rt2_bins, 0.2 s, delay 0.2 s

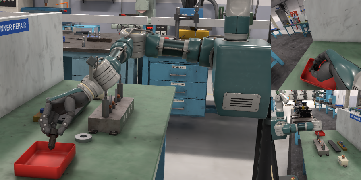R 527 303 101, -4 73 -68, 100 5 0, 17, tips 15 31 124, 21 63 126, 4 64 125, -12 58 122, -28 60 110. Base. Camera 172 1201 450, 15 -96 -24, -99 -16 2

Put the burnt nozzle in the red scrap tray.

0 134 139 127 128 128 128 247 128 128 128 128 128 128 128 128 128 128 128 128 128 128 128 128 128 128
